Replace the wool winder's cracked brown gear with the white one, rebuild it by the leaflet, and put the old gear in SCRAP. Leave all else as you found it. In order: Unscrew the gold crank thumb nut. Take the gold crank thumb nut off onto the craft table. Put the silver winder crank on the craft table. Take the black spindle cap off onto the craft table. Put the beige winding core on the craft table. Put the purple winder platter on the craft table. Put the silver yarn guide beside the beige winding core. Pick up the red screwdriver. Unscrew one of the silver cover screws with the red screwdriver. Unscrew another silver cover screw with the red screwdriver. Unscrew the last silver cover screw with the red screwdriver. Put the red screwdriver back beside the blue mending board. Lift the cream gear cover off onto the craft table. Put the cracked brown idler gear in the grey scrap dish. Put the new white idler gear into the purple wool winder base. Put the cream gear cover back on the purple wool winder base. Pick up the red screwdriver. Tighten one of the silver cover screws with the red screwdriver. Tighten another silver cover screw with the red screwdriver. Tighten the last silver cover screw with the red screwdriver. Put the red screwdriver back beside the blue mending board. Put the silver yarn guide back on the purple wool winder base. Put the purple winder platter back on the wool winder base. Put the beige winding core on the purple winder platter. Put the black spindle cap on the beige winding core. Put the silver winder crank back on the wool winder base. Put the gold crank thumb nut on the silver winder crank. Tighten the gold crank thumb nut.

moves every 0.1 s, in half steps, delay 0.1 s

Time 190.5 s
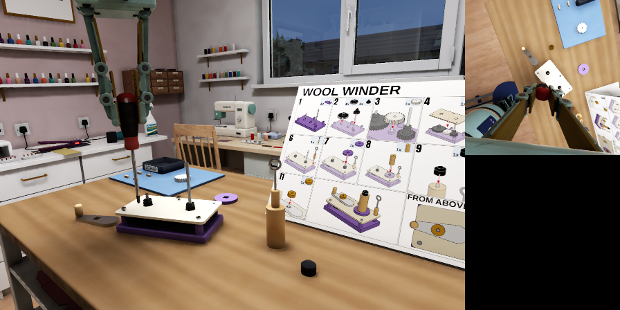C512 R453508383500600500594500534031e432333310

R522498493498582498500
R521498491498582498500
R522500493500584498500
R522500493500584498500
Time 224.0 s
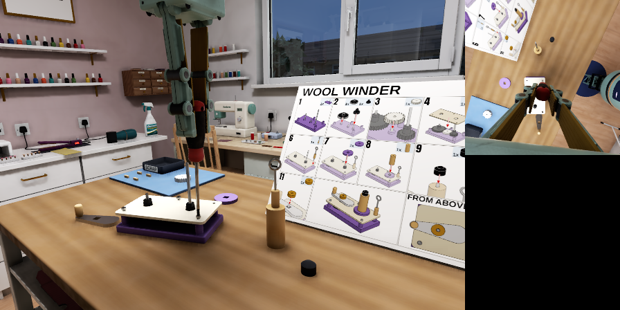C512 R483512375500600500462500407031e447336310

R500504502500416500500
R500504502500416500500
R498504502502416500500
R498504502502416500500
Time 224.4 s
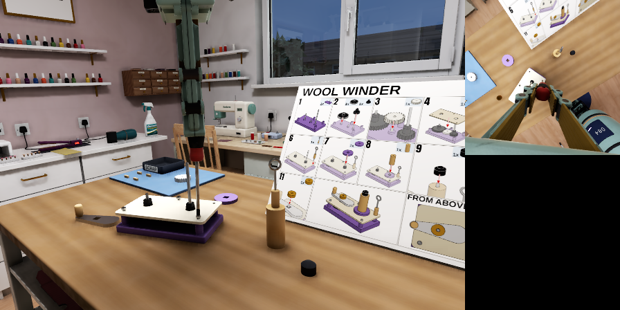C512 R483512375500600500522500403031e448336310

R498504502500416500500
R498504502500416500500
R498504502500416500500
R496504500502416500500
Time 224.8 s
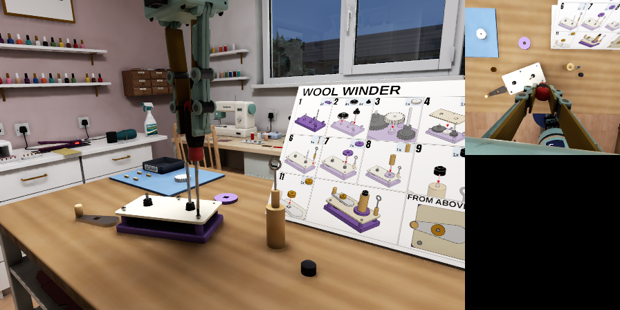C512 R482512376500600500574500433031e447336310

R496504502500416500500
R498504500500416500500
R498504500500416500500
R498504500502416502500
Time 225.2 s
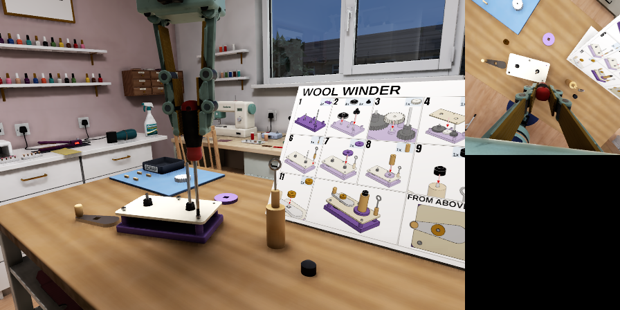C512 R482512376500600500599500488031e447336310

R498504500500416500500
R498504500500416500500
R498504498500416500500
R498504498502416500500
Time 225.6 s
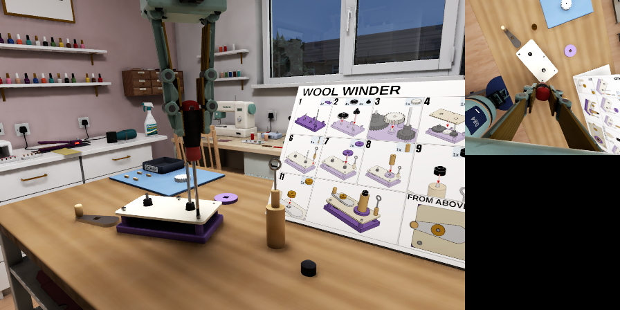C512 R482512376500600500588500547031e447336310

R498504498500414500500
R498504498500414500500
R500504498500416500500
R500504498500416500500
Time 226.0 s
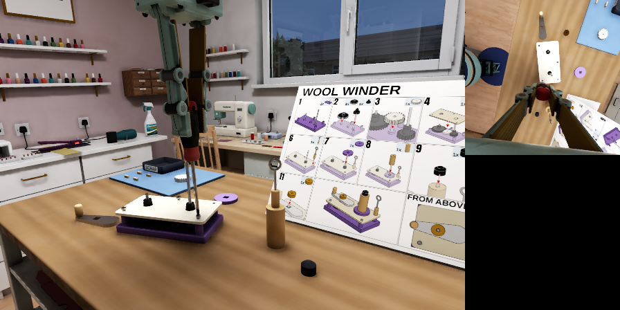C512 R481512375500600500545500589031e447336310

R500504500500416500500
R500504500500416498500
R502502498500416498500
R502502498502416500500
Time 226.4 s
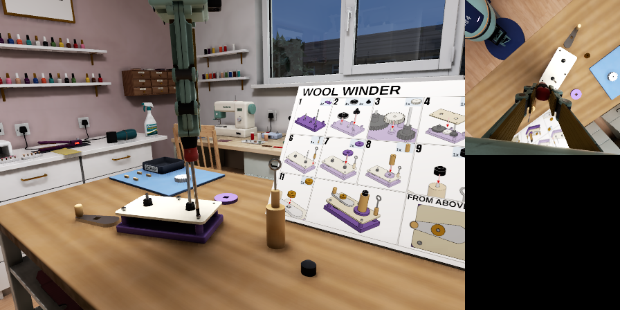C512 R481512375500600500486500599031e447336310

R502504500502416500500
R502504500500416498500
R502504502500432498500
R502504500502464500500
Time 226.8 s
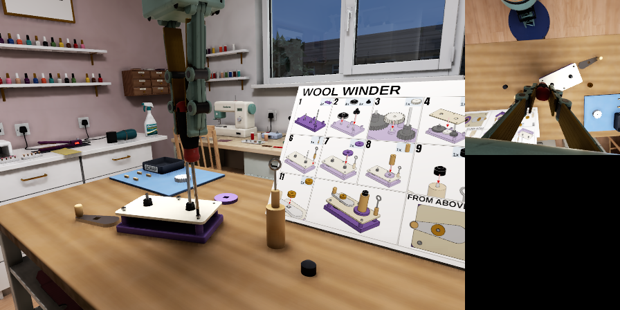C512 R481512374500600499432500573031e447335310

R500504500502488500500
hold
hold
R502500502
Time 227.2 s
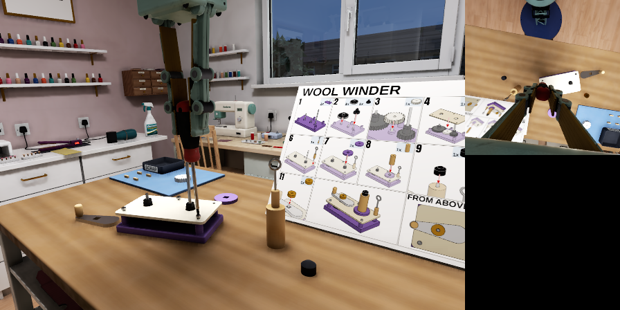C512 R481512374500600500421500561031e447335309

R502496502502506500500
R500496502500534500500
R498496502502564498500
R498498502502578498500
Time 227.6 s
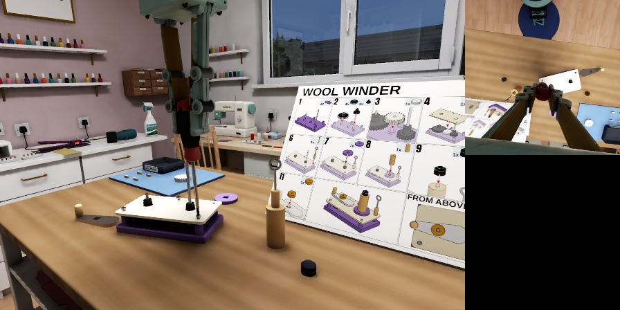C512 R482512374500600500427500569031e447335309

R498498502500580500500
R498500502500580502500
R500502502500580502500
R500500502500582500500
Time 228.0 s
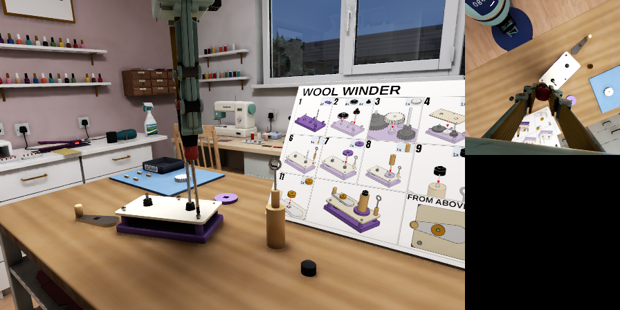C512 R481511375500600500478500598031e446335309

R500500502500582500500
R500500502500580500500
R500498502500580500500
R500498502500580500500
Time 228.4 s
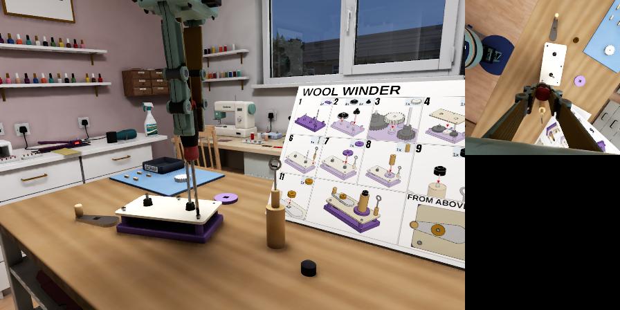C512 R481512375500600500537500593031e446335309

R502500502498582500500
R502500502500582500500
R502500502500582500500
R500498500500584500500
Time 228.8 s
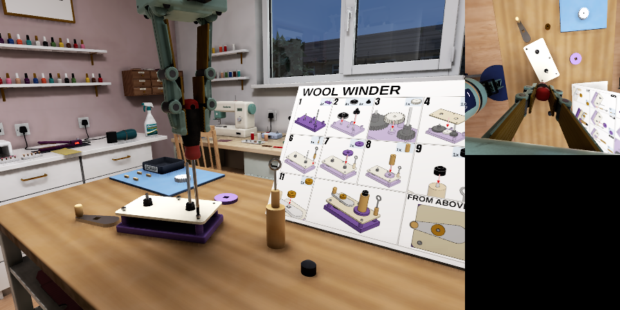C512 R482512376500600500583500555031e447335310

R502500502500584500500
R502500500500584500500
R502500500500584500500
R502500500500584500500
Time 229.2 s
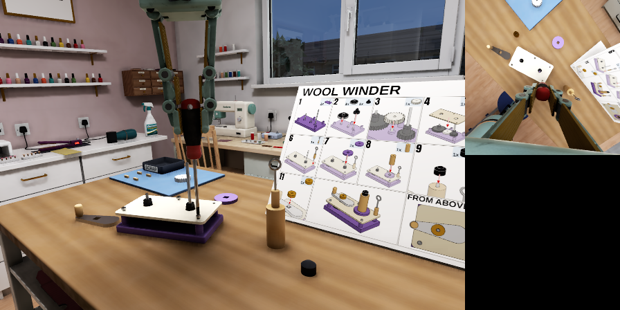C512 R482511376500600500600500496031e447336310

R502500500500584500500
R502502498500566500500
R500506500500532500500
R500506500500490500500
